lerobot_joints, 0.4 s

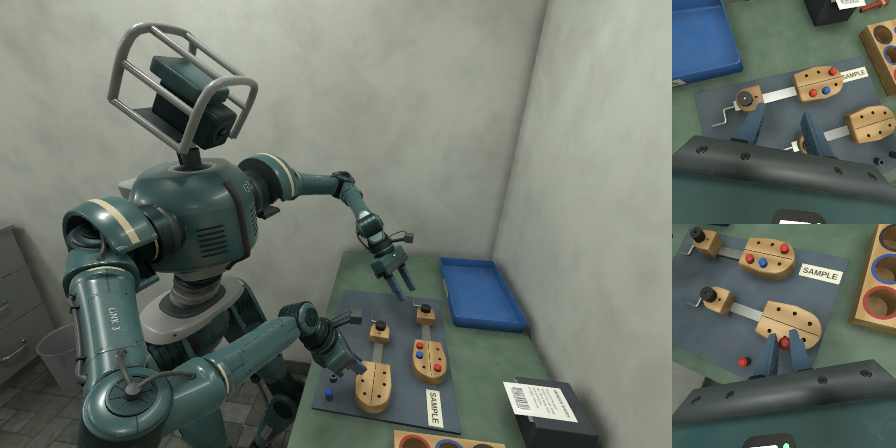R joints 74 31 -100 115 -139 51 51, 433 19 99, 40 47 -78, 75 -66 -1, 17. L joints 43 73 -60 127 -137 59 49, 460 281 137, 60 -10 -79, -18 -98 -1, 50. Torso joints 407. Base. Camera 645 -484 678, -43 81 -40, 88 47 0
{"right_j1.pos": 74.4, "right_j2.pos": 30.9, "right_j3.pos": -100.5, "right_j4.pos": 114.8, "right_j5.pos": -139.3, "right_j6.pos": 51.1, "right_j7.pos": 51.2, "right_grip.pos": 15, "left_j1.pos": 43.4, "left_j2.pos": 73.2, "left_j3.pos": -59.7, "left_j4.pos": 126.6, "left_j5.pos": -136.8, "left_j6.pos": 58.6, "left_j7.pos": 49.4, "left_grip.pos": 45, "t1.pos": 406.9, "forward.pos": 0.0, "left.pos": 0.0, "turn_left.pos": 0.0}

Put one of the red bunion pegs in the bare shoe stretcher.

{"right_j1.pos": 72.2, "right_j2.pos": 27.0, "right_j3.pos": -98.3, "right_j4.pos": 104.9, "right_j5.pos": -141.8, "right_j6.pos": 53.3, "right_j7.pos": 57.4, "right_grip.pos": 0, "left_j1.pos": 43.4, "left_j2.pos": 73.2, "left_j3.pos": -59.7, "left_j4.pos": 126.6, "left_j5.pos": -136.8, "left_j6.pos": 58.6, "left_j7.pos": 49.4, "left_grip.pos": 45, "t1.pos": 406.8, "forward.pos": -0.1, "left.pos": 0.0, "turn_left.pos": 0.0}
